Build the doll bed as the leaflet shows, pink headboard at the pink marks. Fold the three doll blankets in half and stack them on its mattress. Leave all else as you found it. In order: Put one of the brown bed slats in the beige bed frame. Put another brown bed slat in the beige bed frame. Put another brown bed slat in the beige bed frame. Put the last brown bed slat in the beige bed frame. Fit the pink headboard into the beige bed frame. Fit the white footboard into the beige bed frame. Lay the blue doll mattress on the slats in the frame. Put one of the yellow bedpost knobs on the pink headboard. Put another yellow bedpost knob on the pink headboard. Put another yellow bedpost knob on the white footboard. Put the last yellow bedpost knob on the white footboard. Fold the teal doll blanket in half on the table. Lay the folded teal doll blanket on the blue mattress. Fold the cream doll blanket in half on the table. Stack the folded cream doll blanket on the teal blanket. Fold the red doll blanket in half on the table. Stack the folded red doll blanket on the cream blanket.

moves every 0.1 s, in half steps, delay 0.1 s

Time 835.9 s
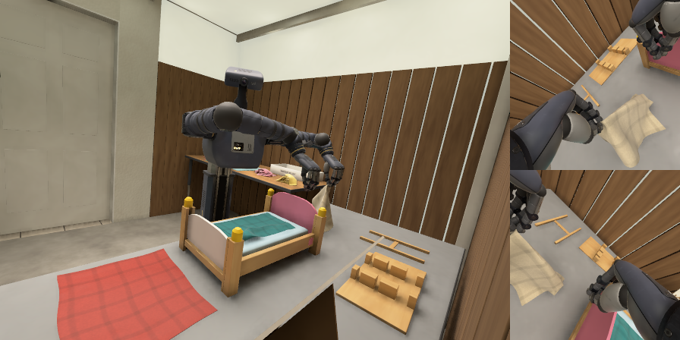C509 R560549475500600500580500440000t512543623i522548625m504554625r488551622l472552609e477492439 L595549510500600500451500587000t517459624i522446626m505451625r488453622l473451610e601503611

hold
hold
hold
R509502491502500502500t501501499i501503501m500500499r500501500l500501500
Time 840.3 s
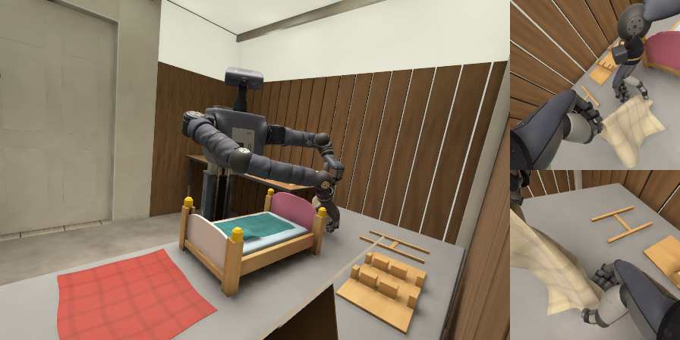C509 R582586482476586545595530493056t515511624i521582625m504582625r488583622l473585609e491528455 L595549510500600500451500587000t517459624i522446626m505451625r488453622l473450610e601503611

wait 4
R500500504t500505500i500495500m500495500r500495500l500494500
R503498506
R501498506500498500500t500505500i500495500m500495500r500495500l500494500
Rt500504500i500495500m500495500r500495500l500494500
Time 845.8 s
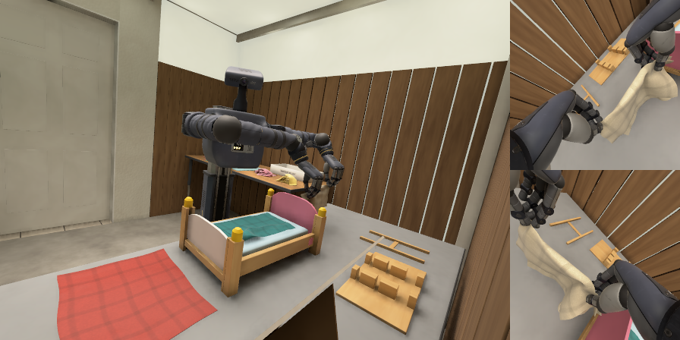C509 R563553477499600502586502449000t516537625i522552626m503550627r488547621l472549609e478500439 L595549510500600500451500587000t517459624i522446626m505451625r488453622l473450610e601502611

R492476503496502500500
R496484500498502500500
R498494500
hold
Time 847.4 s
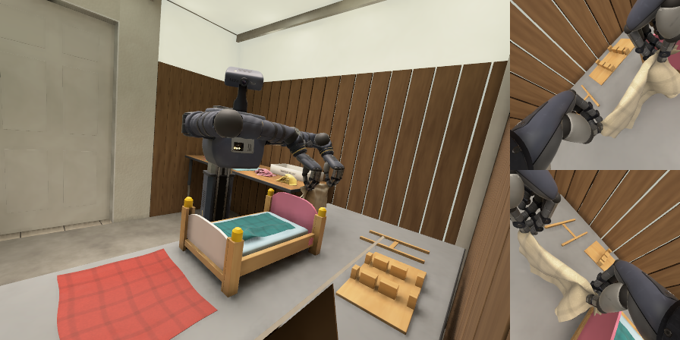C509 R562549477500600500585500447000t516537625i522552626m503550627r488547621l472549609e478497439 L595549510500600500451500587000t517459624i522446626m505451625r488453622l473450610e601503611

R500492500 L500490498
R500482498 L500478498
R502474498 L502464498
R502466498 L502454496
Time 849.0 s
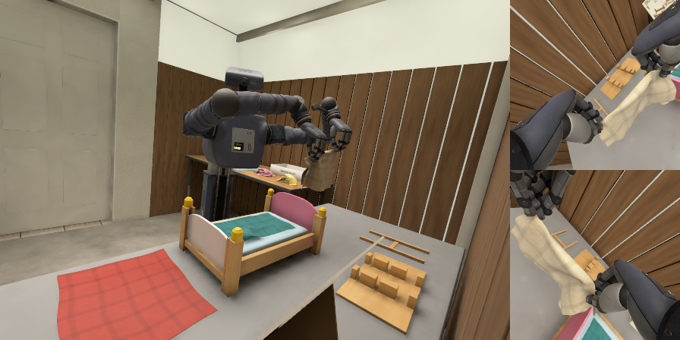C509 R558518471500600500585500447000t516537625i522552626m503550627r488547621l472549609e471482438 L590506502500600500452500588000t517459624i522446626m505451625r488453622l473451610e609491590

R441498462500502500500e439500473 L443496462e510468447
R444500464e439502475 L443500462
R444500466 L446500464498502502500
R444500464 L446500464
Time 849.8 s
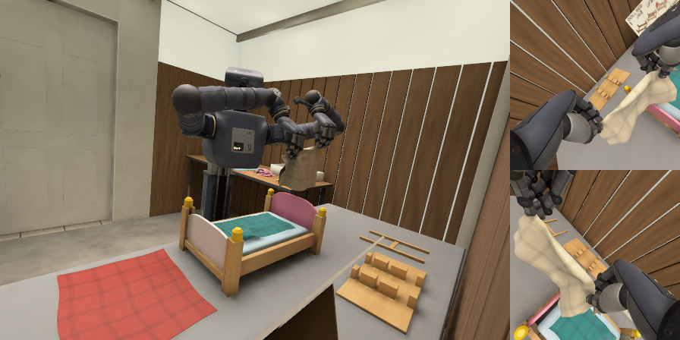C509 R533518455501600500584499446000t516537625i522552626m503550627r488547621l472549609e443486429 L565506485500600500453500588000t517459624i522446626m505451625r488453622l473450610e609479563

R444500464 L446500464
R444500464500502502500 L446500464
R444500464e432506502 L443500462500502500500e475468436
R444500464e428506504 L443500462
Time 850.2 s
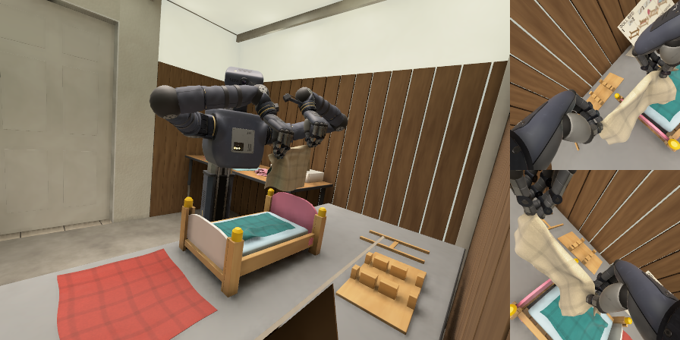C509 R520518447500600500584500445000t516537625i522552626m503550627r488547621l472549609e428488428 L553506477500600500454500589000t517459624i522446626m505451625r488453622l473450610e605473548

R444500464 L444498464
R442500464500502500500 L444500464
R444498464 L446500464
R444500464 L446500464500502500500
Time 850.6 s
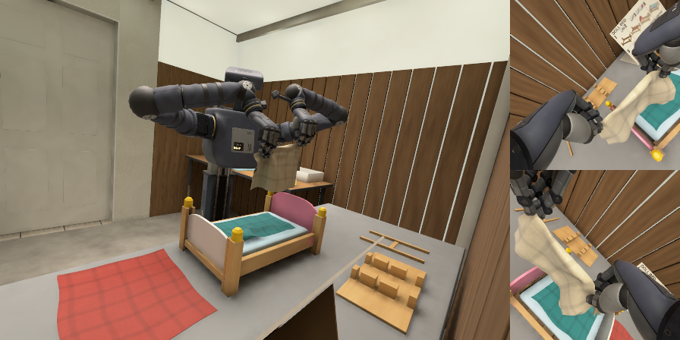C509 R508518439500600500583500444000t516537625i522552626m503550627r488547621l472549609e413491430 L541506469500600500454500589000t517459624i522446626m505451625r488453622l473450610e598468534

R444500466 L446500464
R444500464 L444500464
R442502464500502500500 L444502464
R442508468 L444508468498502500500
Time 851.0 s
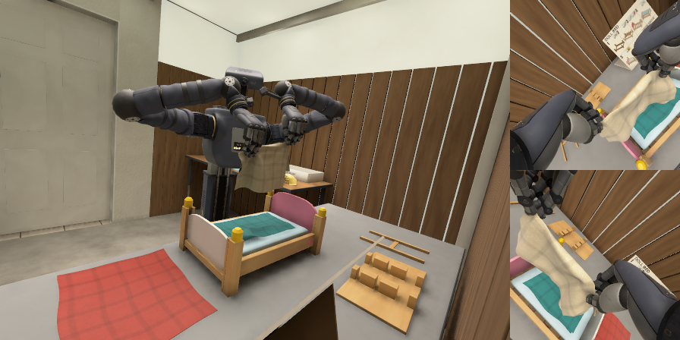C509 R495518431500600500583500444000t516537625i522552626m503550627r488547621l472549609e399495435 L529506461500600501455499589000t517459624i522446626m505451625r488453622l473450610e589465522

R447524480 L449524480e463496462
R455540493 L457540493e470502467
R467552508 L466550506e483510474
R478556517 L478556517
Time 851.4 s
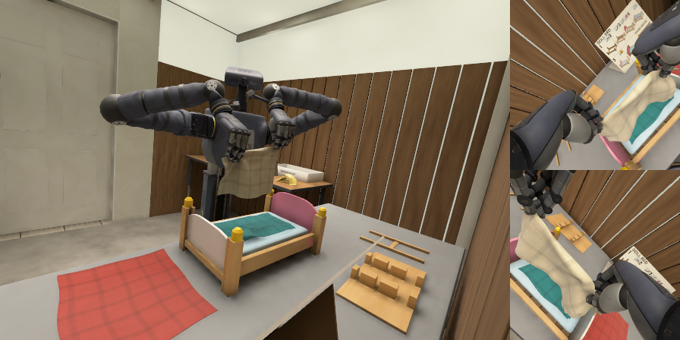C509 R485526429500600500583500444000t516537625i522552626m503550627r488547621l472549609e387499441 L519513459500600500456500590000t517459624i522446626m505451625r488453622l473450610e582466514

R486550518 L486552520
R488542516 L490542515
R491530511 L491530509
R495518507 L493518507
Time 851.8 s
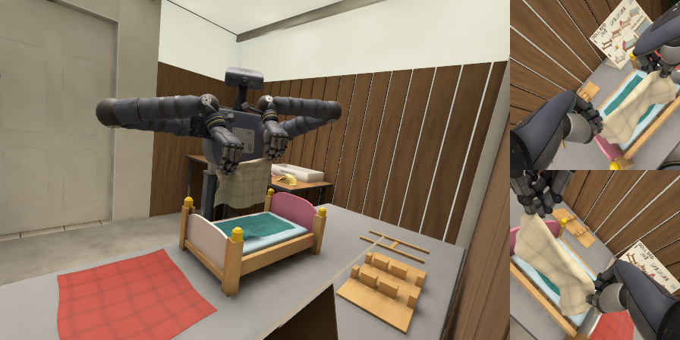C509 R483535433500600500583500444000t516537625i522552626m503550627r488547621l472549609e383502444 L516523462500600500456500590000t517459624i522446626m505451625r488453622l473451610e582469512

R496508502 L496508504
hold
hold
hold
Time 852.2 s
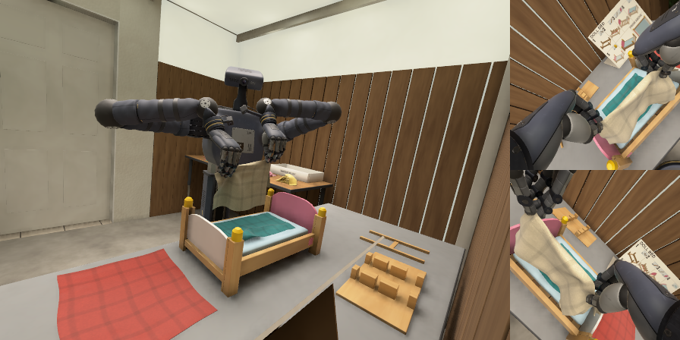C509 R482536433500600500583500444000t516537625i522552626m503550627r488547621l472549609e382502445 L516524462500600500456500590000t517459624i522446626m505451625r488453622l473450610e581469511

L500500500
hold
hold
hold
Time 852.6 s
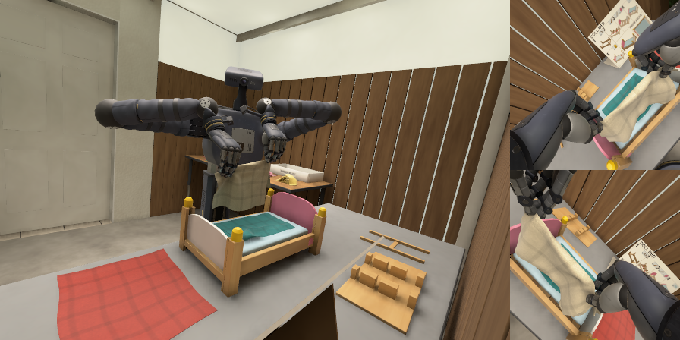C509 R482536433500600500583500444000t516537625i522552626m503550627r488547621l472549609e382502445 L516524462500600500456500590000t517459624i522446626m505451625r488453622l473450610e581470511

hold
hold
hold
hold
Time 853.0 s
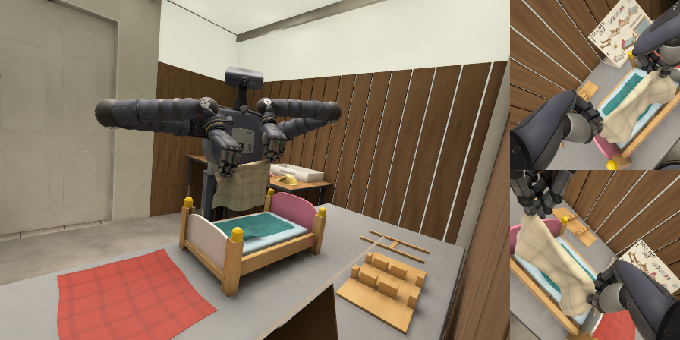C509 R482536433500600500583500444000t516537625i522552626m503550627r488547621l472549609e382502445 L516524462500600500456500590000t517459624i522446626m505451625r488453622l473450610e581470511

hold
R500502500
R502506498 L502506498
R504512498 L504512498
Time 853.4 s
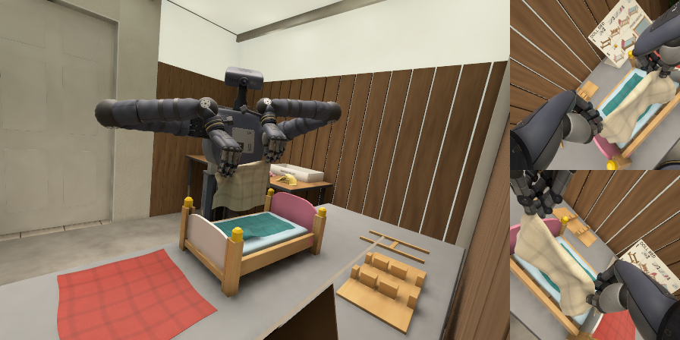C509 R482537433500600500583500444000t516537625i522552626m503550627r488547621l472549609e382502445 L516524462500600500456500590000t517459624i522446626m505451625r488453622l473450610e581470511

R506520495 L506520495
R505526493 L505526493
R507530491502500502500 L507532491502500500500
R511532487502502504500 L511534489502500502500
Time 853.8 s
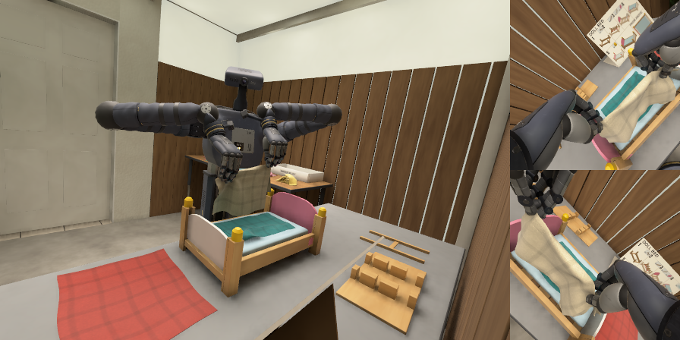C509 R484542432500600500583501444000t516537625i522552626m503550627r488547621l472549609e383504444 L517530461500600500456500590000t517459624i522446626m505451625r488453622l473451610e582473510

R514532484504502504500e520500486 L514532484502500504500
R516530482505500506500e520502486 L516532482504500504500e510520501
R516528480507500505500 L516532482504500504500e510518501
R516528482509500507500 L516530482505500506500e512520503
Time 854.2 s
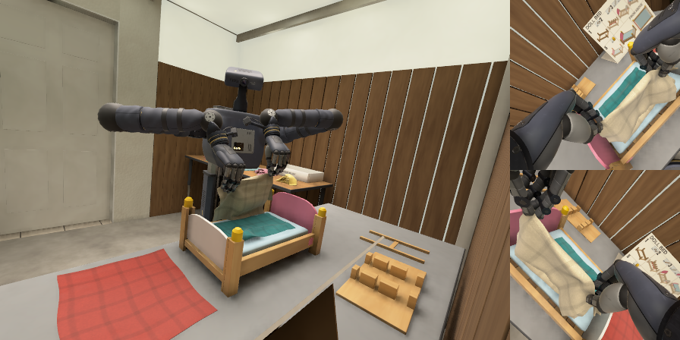C509 R487549428496600505582506443000t516537625i522552626m503550627r488547621l472549609e388505441 L520537457497600503456496590000t517459624i522446626m505451625r488453622l473450610e585478510

R514526480509500507500 L518530480507500505500
R516522480509500507500 L520530480507500507500
R516522482509498509500 L520528480507500507500
R514520482509498511500 L520526478509500509500
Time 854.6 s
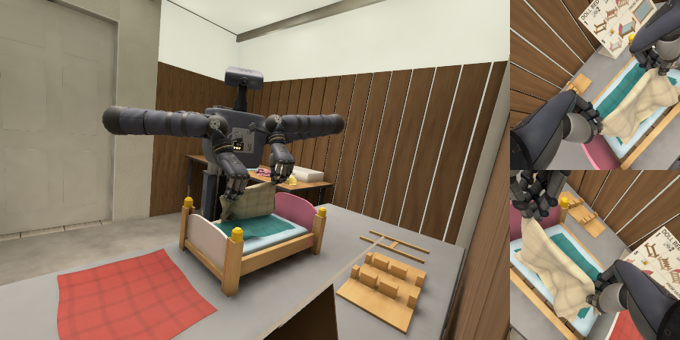C509 R490554424490599512582515445000t516537625i522552626m503550627r488547621l472549609e394506437 L524544453492599509456489589000t517459624i522446626m505451625r488453622l473450610e587483511

R514518480511500509500 L520526478509502509500
R514518480511500509500 L520528478509502509500
R514518482511500511500 L520528478509500509500
R514516482511500511500 L522528477509500509500
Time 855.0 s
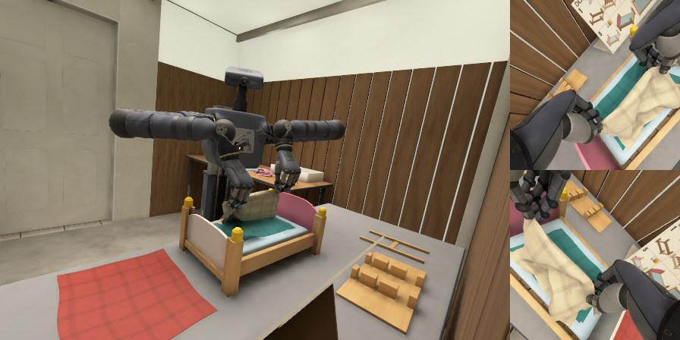C509 R493558420482596520580526447000t516537625i522552626m503550627r488547621l472549609e402508433 L528550448485598516458479588000t517459623i522446626m505451625r488453622l473450610e589489511

R514516482511500509500 L522526477509502509500
R514518482511498509500 L522526477511502509500
R514518482511498511500 L520526478511500509500
R516516482511500511500 L519526476509500509500
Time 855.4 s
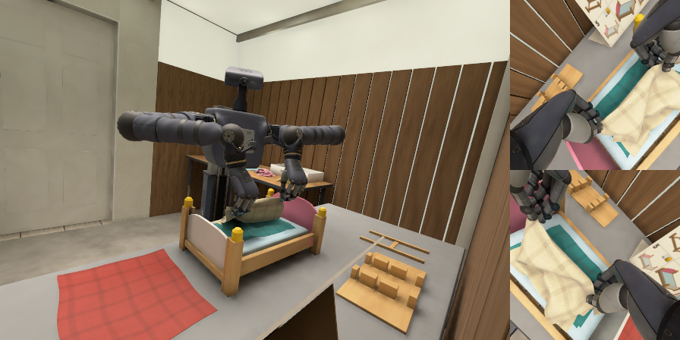C509 R495562417475592528579537450000t516537625i522552626m503549627r488547621l472549609e410509430 L532555444479595524460469586000t517459623i522446626m505451625r488453622l473451610e590495511

R514514484511500509500 L521526475509500509500
R514512484511498509500 L521524475509500511500
R514512484511498511500 L521524475509502511500e495518494
R514512484513500511500 L521524475509502509500
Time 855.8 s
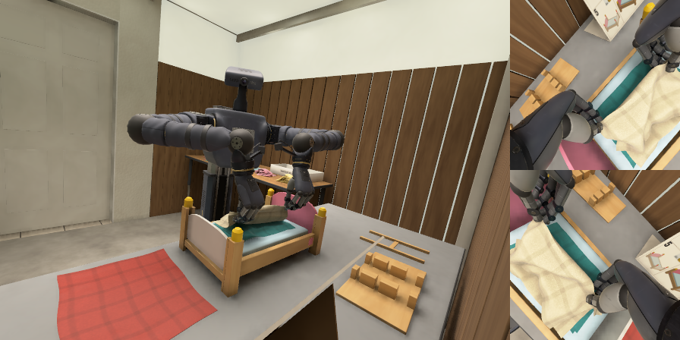C509 R498565413467587536576547455000t516537625i522552626m503549627r488547621l472549609e419510428 L537561438472591531464460584000t516459623i522446626m505451625r488453622l473451610e589499510

R516512484511500509500 L521526475511500509500
R515512486511500509500 L521524475511500509500
R513510488511498509500 L520522480509500509500
R509508491507498507500 L516518484507500507500
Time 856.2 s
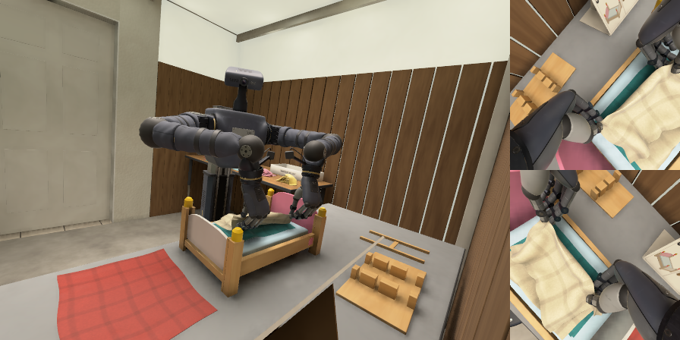C509 R501567410461581544572556460000t516537625i522552626m503549627r488547621l472549609e428511427 L541566433466586539467450580000t516459623i522446626m505451625r488453622l473450610e586504507

R507504493504500504500e522494497 L511512489
R504502496504500502500 L505506493502502502500
R502500498 L502502496
hold
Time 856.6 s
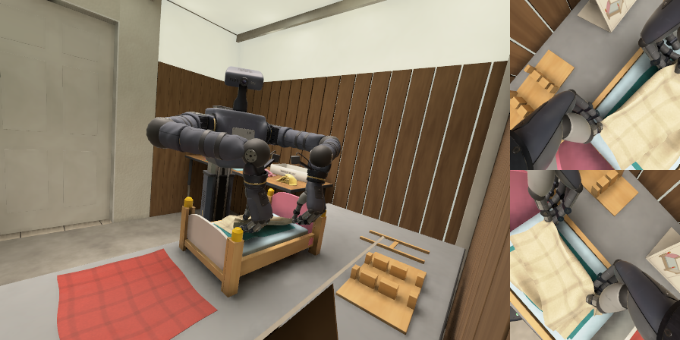C509 R502567410459579546571559462000t516537625i522552626m503549627r488547621l472549609e431511427 L543568432464584541469448579000t516459623i522446626m505451625r488453622l473450610e585506506

R500500500
hold
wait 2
R502500498 L502500500
L504502498
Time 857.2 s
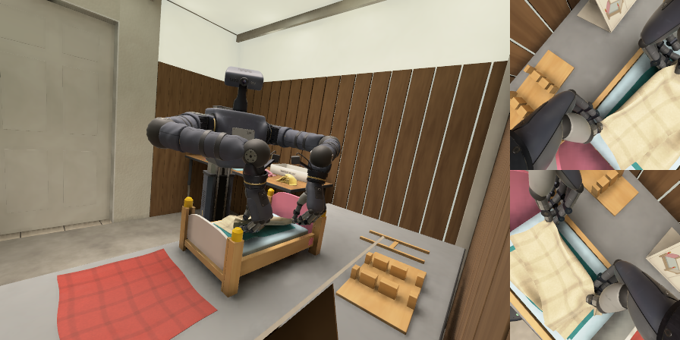C509 R502568410459579546571559462000t516537625i522552626m503549627r488547621l472549609e431511427 L543568432464584541469448580000t516459623i522446626m505451625r488453622l473450610e585506506

R504502498 L502504500498498498500
R504502496502498500500 L496506504497496494500
R502500498502496498500 L493504511495494493500
R500500500502494496500 L492502515495494493500
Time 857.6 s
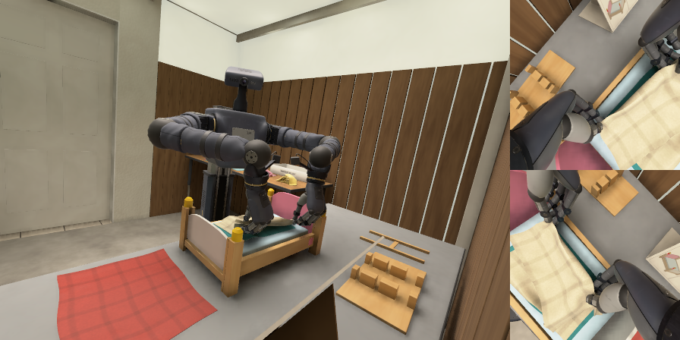C509 R503568409459579546572559463000t516537625i522552626m503549627r488547621l472549609e432511427 L543569432466585539466450580000t516459623i522446626m505451625r488453622l473450610e586506506

R498500500502494496500 L490502517495494491500
R500500500504494498500 L490502517495494491500
R500502500504494498500 L490504515495494491500
R500502500504494498500 L489504513495494491500e502486502
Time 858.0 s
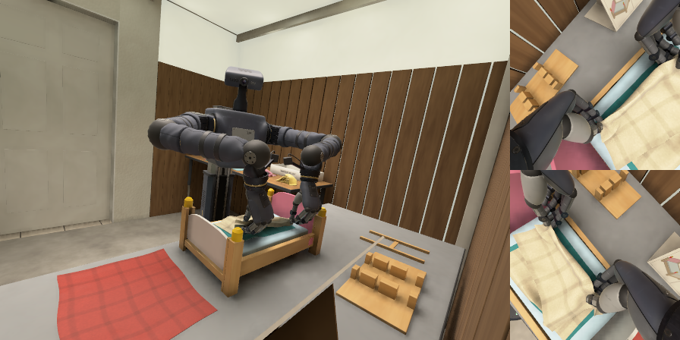C509 R503568409459579546575558468000t516537625i522552626m503549627r488547621l472549609e432512427 L541569435470589534459456580000t516459623i522446626m505451625r488453622l473451610e587504508

R500500500504496496500 L489504511495494491500e502484502
R500500500502496496500 L489502511493494491500
R498502500502494498500 L489504513493494491500
R500500500504494498500 L491504511495494493500
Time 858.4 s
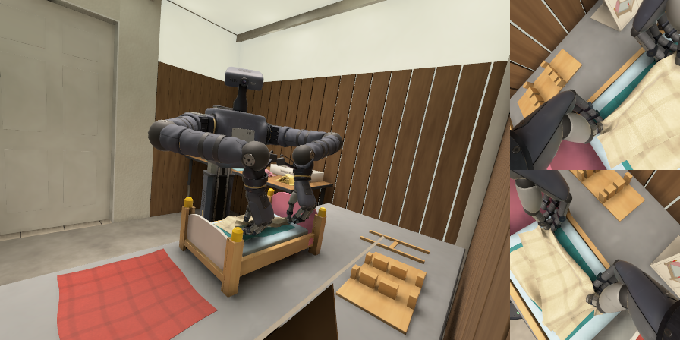C509 R503568409459579546578556471000t516537625i522552626m503549627r488547621l472549609e432513427 L539570438475593528453463580000t516459623i522446626m505451625r488453622l473450610e588501508

R500500500504496498500 L493504509495494493500
R500500500502496498500 L493504509495496493500
L495502507
R500500500500498498500 L496502504500498498500
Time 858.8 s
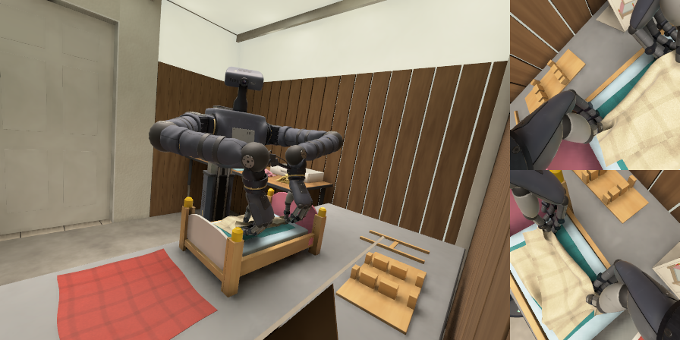C509 R503568409459579546579556475000t516537625i522552626m503549627r488547621l472549609e433513427 L537571439479595524448469579000t517459623i522446626m505451625r488453622l473451610e587501508

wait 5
L500500502
hold
hold
hold
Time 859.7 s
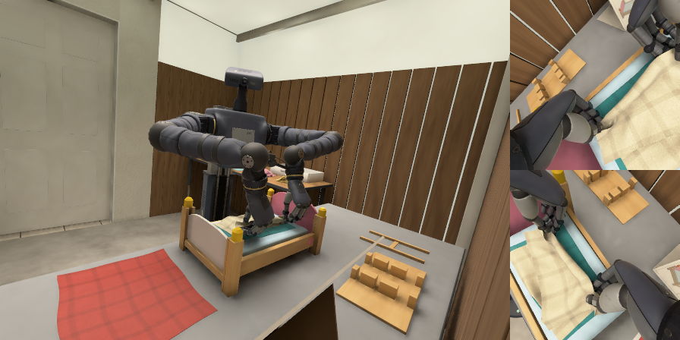C509 R503568409459579546580555476000t516537625i522552626m503549627r488547621l472549609e432513427 L537571440479595523447469579000t517459623i522446626m505451625r488453622l473450610e587501508

hold
L504500498
R500498500500502502500 L506498495502502502500
R500498500500504504500 L507498493505504506500
R500500500500504504500 L507498493505506507500
R502500500500504504500 L511496489505508509500
